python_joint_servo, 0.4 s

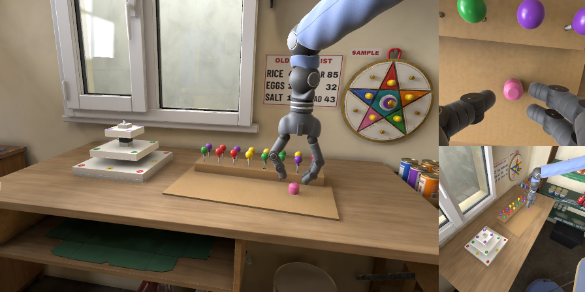R joints 113 68 -130 103 -70 4 -144, 667 -576 914, 0 1 -100, -5 -100 -1, 40, tips 0 -32 176, 15 30 178, -15 30 178. Torso joints 741. Base. Camera -103 -498 1196, 95 18 -26, 19 -98 2
arm.servo_j([1.977, 1.181, -2.273, 1.799, -1.224, 0.076, -2.510])
arm.gripper.move(0.040)
arm.move_thumb(0.000, -0.032, 0.176)
arm.move_index(0.015, 0.030, 0.178)
arm.move_middle(-0.015, 0.030, 0.178)
torso.move(0.741)
base.move(0.000, 0.000, 0.000)

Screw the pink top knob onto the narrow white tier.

arm.servo_j([1.893, 1.183, -2.225, 1.785, -1.200, 0.043, -2.518])
arm.move_thumb(0.000, -0.031, 0.177)
torso.move(0.740)
